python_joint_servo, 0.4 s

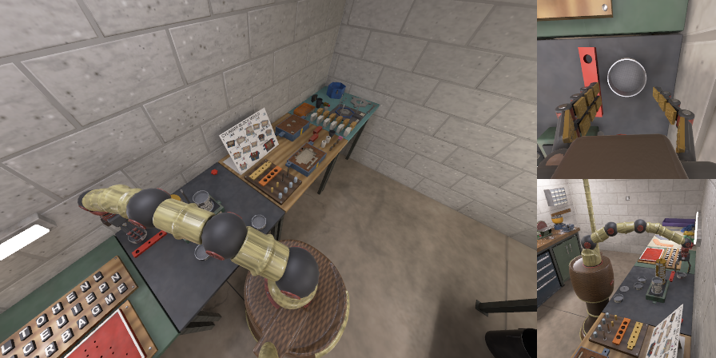R joints -21 63 14 42 0 62 -69, 788 296 75, -1 -1 -100, 100 0 -1, 96. Torso joints 276. Base. Camera 31 139 960, 39 -48 -79, -77 -64 1
arm.servo_j([-0.370, 1.091, 0.251, 0.726, 0.001, 1.079, -1.202])
arm.gripper.move(0.096)
torso.move(0.276)
base.move(0.000, 0.000, 0.000)

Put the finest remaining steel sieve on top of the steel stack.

arm.servo_j([-0.387, 1.124, 0.237, 0.697, 0.006, 1.083, -1.188])
